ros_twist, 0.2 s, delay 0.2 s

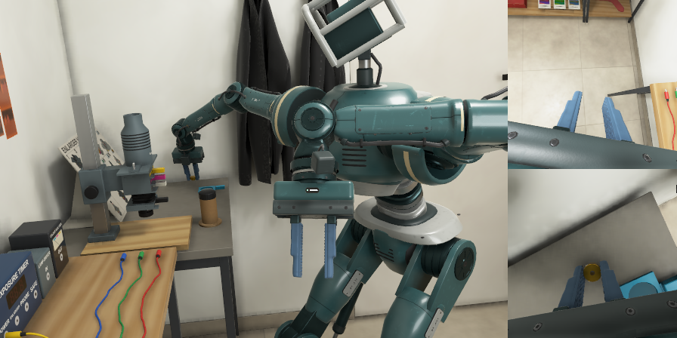R 111 -834 35, -19 -19 -96, -72 69 1, 24. L 497 354 239, 36 35 -87, 70 -71 0, 32. Base. Camera 884 834 562, -51 -81 -27, -83 55 -7

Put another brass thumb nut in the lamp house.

right_twist: {linear: {x: 0.079, y: 0.148, z: 0.170}, angular: {x: -0.07, y: 0.07, z: 0.04}}
right_gripper: {position: 0.014}
left_twist: {linear: {x: 0.000, y: 0.000, z: 0.000}, angular: {x: 0.00, y: 0.00, z: 0.00}}
left_gripper: {position: 0.032}
cmd_vel: {linear: {x: 0.000, y: 0.000}, angular: {z: 0.00}}
